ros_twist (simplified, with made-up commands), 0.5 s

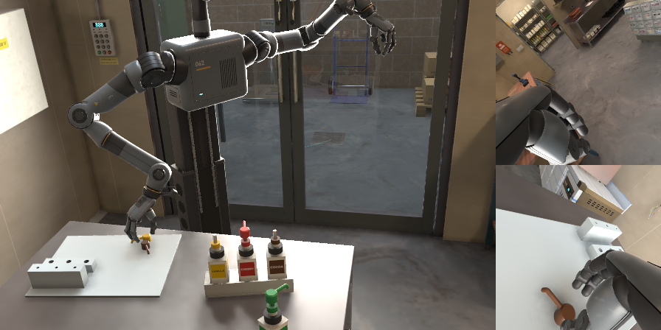R 228 -417 939, 1 0 -100, 4 -100 0, 45, tips 17 16 123, 26 77 125, 6 77 125, -13 41 67. L 426 538 1430, 0 0 -100, -90 -44 0, 5, tips 17 -36 124, 24 -57 125, 6 -57 125, -13 -40 67. Base. Camera 1710 -929 1906, -76 49 -43, 57 82 -7

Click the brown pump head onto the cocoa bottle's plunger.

right_twist: {linear: {x: -0.011, y: -0.004, z: -0.010}, angular: {x: 0.01, y: 0.00, z: -0.21}}
right_gripper: {position: 0.045}
right_thumb: {thumb_x: 0.000, thumb_y: 0.000, thumb_z: 0.000}
right_index: {index_x: 0.000, index_y: 0.000, index_z: 0.000}
right_middle: {middle_x: 0.000, middle_y: 0.000, middle_z: 0.000}
right_ring: {ring_x: 0.000, ring_y: 0.000, ring_z: 0.000}
left_twist: {linear: {x: 0.000, y: 0.000, z: 0.000}, angular: {x: 0.00, y: 0.00, z: 0.00}}
left_gripper: {position: 0.005}
left_thumb: {thumb_x: 0.000, thumb_y: 0.000, thumb_z: 0.000}
left_index: {index_x: 0.000, index_y: 0.000, index_z: 0.000}
left_middle: {middle_x: 0.000, middle_y: 0.000, middle_z: 0.000}
left_ring: {ring_x: 0.000, ring_y: 0.000, ring_z: 0.000}
cmd_vel: {linear: {x: 0.000, y: 0.000}, angular: {z: 0.000}}
